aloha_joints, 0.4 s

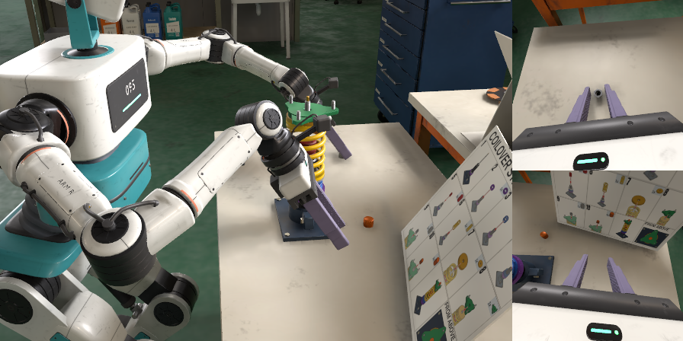R joints 74 41 -64 106 -123 87 50, 582 -169 122, 54 8 -84, 13 -99 -1, 48. L joints 79 63 -90 101 -130 66 69, 587 394 20, 53 21 -82, 36 -93 0, 35. Torso joints 203. Base. Camera 574 -985 670, -15 87 -46, 99 16 -2
[1.380, 1.102, -1.565, 1.766, -2.261, 1.156, 1.209, 0.27, 1.294, 0.714, -1.114, 1.855, -2.151, 1.522, 0.879, 0.37, 0.203, 0.000, 0.000, 0.000]

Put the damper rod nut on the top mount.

[1.386, 1.101, -1.561, 1.773, -2.257, 1.168, 1.210, 0.08, 1.294, 0.715, -1.114, 1.855, -2.151, 1.521, 0.879, 0.37, 0.203, 0.000, 0.000, 0.000]
